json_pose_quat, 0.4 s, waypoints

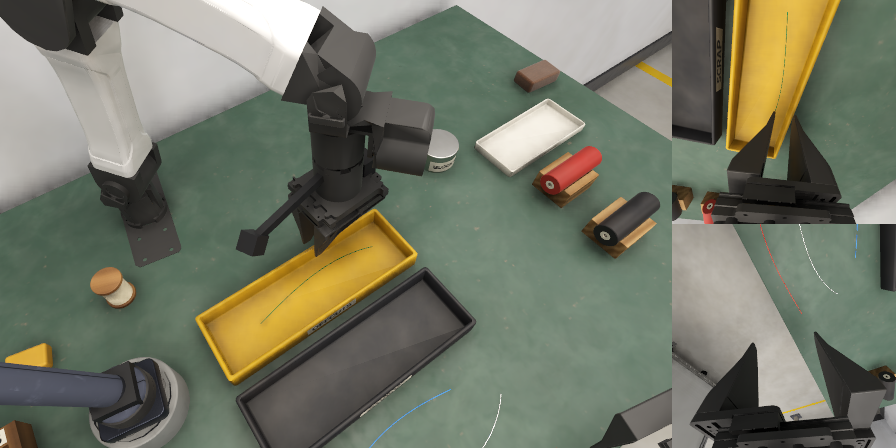R 398 -293 971, 1 5 -100, 8 100 5, 75. L 263 84 922, -2 -1 -100, -25 97 0, 23. Camera 173 -192 1410, 23 50 -84, 90 -44 -2
{"right": {"position": [0.398, -0.293, 0.971], "rotation": [0.005, 0.039, 0.999, 0.027], "gripper": 0.075}, "left": {"position": [0.263, 0.084, 0.922], "rotation": [0.010, 0.128, -0.992, 0.003], "gripper": 0.023}}

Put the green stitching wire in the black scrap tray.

{"left": {"position": [0.259, 0.078, 0.870], "rotation": [0.004, 0.126, -0.992, 0.000]}}
